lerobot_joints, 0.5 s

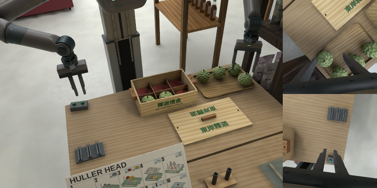R joints 69 72 -100 132 -116 73 -109, 386 -360 946, 0 0 -100, -10 -100 0, 26. L joints 64 75 -104 94 82 -44 -16, 476 547 847, 11 -9 -99, -60 -80 1, 100. Torso joints 868. Base. Camera 1349 -340 1692, -72 22 -66, 35 93 -8
{"right_j1.pos": 68.7, "right_j2.pos": 71.8, "right_j3.pos": -99.9, "right_j4.pos": 132.0, "right_j5.pos": -116.0, "right_j6.pos": 72.5, "right_j7.pos": -109.5, "right_grip.pos": 21, "left_j1.pos": 64.1, "left_j2.pos": 75.3, "left_j3.pos": -103.6, "left_j4.pos": 94.0, "left_j5.pos": 82.1, "left_j6.pos": -44.5, "left_j7.pos": -16.0, "left_grip.pos": 78, "t1.pos": 868.1, "forward.pos": 0.0, "left.pos": 0.0, "turn_left.pos": 0.0}

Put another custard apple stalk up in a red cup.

{"right_j1.pos": 68.7, "right_j2.pos": 71.7, "right_j3.pos": -99.9, "right_j4.pos": 132.0, "right_j5.pos": -116.1, "right_j6.pos": 72.5, "right_j7.pos": -109.4, "right_grip.pos": 21, "left_j1.pos": 63.2, "left_j2.pos": 74.3, "left_j3.pos": -104.7, "left_j4.pos": 87.3, "left_j5.pos": 86.9, "left_j6.pos": -41.8, "left_j7.pos": -21.9, "left_grip.pos": 78, "t1.pos": 868.7, "forward.pos": 0.0, "left.pos": 0.1, "turn_left.pos": 0.0}
